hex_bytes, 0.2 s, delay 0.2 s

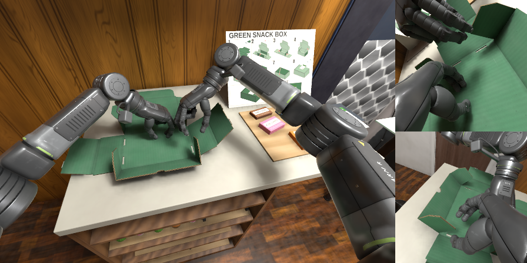R 4 360 384, 4 93 -37, -97 -5 -22, 36, tips 15 22 124, 24 73 125, 7 72 125, -10 41 66, -21 40 59. L -110 429 425, -1 100 0, -93 0 -37, 24, tips 16 -29 123, 24 -69 124, 6 -68 124, -10 -41 62, -21 -39 56. Base. Head -14 34. Camera 446, 3 69 72, 100 -4 0

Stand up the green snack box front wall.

8C28387E27BE76A9999F0800800800800800800800800800800800800800800800800800800800800800A9180080080080080080080C7F68028008008008097FF80E800800800800800
